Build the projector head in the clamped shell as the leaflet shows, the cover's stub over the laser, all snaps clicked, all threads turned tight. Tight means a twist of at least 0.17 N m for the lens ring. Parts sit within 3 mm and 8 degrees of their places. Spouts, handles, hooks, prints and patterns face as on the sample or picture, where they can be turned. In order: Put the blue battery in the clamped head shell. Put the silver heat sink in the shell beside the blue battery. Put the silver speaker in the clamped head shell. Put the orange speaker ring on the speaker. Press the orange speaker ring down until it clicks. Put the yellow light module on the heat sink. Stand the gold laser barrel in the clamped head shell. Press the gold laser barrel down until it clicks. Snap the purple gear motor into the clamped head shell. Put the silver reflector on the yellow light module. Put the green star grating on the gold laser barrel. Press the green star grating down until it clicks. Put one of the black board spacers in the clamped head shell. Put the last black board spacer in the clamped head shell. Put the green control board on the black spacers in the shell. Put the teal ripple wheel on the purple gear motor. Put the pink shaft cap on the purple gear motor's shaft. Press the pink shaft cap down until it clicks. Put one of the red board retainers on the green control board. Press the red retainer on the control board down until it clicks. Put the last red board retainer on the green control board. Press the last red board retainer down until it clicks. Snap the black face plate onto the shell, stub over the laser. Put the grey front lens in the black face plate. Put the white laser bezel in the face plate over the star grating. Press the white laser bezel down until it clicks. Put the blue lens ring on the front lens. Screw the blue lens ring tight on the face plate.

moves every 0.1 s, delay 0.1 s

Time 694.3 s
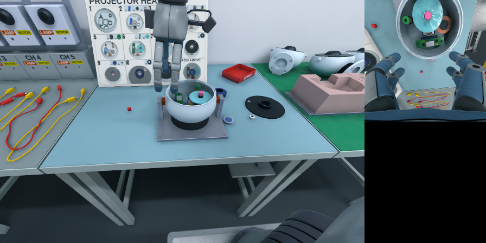C543 R492542345490599500496499400097t518442646i518556647m482555647r482445647e545466261 E496543

R460517509501504508500t500507500i500488500m500488500r500512500
R460522508501503507500t500508500i500489500m500488500r500512500
R461524507501503507500t500508500i500488500m500488500r500512500
R461525507500503507500t500508500i500488500m500488500r500512500
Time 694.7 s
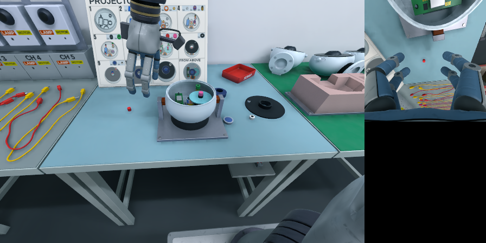C543 R473550348480598502490500400075t518451646i518542647m482542647r482458647e539467269 E496543

R463524507500503506500t500508500i500488500m500488500r500512500
R466522507501502505500t500509500i500495500m500495500r500505500
R473517505501502505500t500510500i500495500m500495500r500505500
R481512504501502504500t500510500i500496500m500497500r500503500
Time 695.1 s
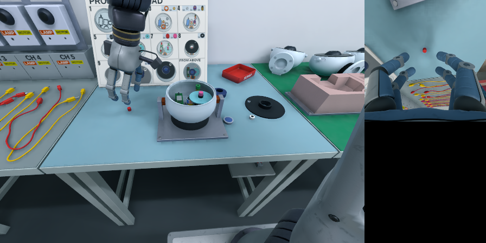C543 R458560351472596503487499401054t518462646i518531647m482531647r482469647e532469277 E496543

R489506502t500503501i500498500m500498500r500502500
R496503501t500502500i500494499m500494499r500506499
Rt500501500i500499500m500499500r500501500
R500500500t500505500
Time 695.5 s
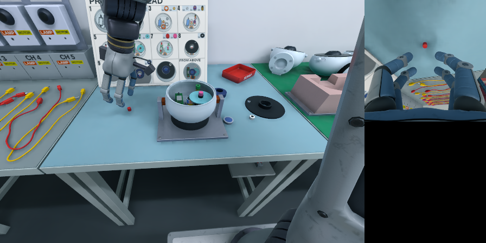C543 R454563352470595504485500401043t518468647i518527646m482527646r482473646e529470279 E496543

Rt500504499i500497499m500497499r500503499
Rt500501500i500501500m500501500r500499500
Rt500501500i500500499m500499500r500501500
Ri500502501m500502501r500498501
hold
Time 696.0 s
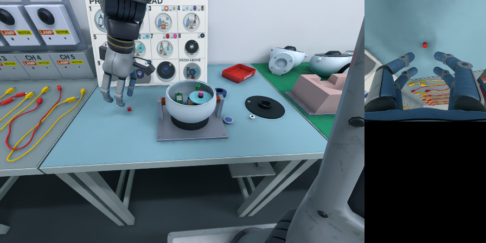C543 R454563352470595504485500401039t518472647i518527647m482527647r482473647e529470279 E496543

Rt500501500
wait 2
R500504500t500503500i500496500m500496500r500504500
R501508500t500506500i500493500m500494500r500506500
R501512500t500509500i500494500
R500515500t500505500i500494500m500494500r500506500
